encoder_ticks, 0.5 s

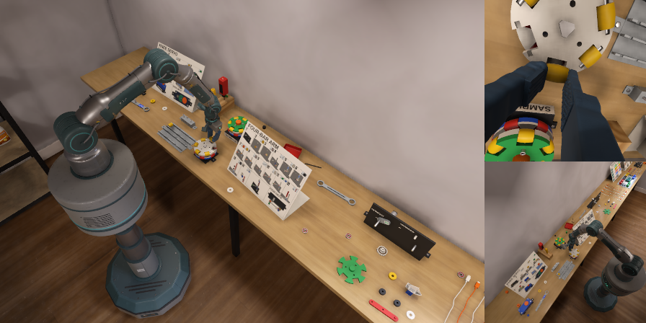R joints 61 67 85 20 31 -24, 360 -507 921, 14 10 -99, 79 58 17, 23. Torso joints 426. Base. Camera -943 -486 2235, 64 -9 -77, -16 -99 -1
2742,2805,3013,2270,2398,1771,23,426,0,0,2048

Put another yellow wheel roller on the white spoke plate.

2740,2813,3010,2272,2391,1766,15,427,0,0,2048
